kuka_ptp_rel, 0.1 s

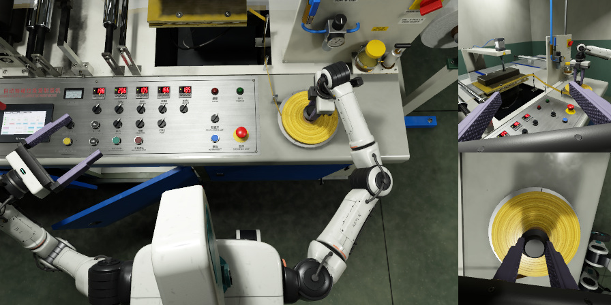R joints 79 41 -63 67 -106 105 113, 570 -340 895, 0 0 -100, -100 2 0, 39. L joints 12 45 47 120 -70 86 -16, 407 327 1155, 67 -73 -13, -73 -68 9, 128. Torso joints 298. Camera 152 -54 1984, 24 0 -97, -1 -100 -1

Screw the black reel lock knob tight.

R: PTP_REL {A1 -0.37, A2 -0.15, A3 0.74, A4 0.00, A5 -0.49, A6 0.30, A7 11.27}
R: GRIP(0.3)
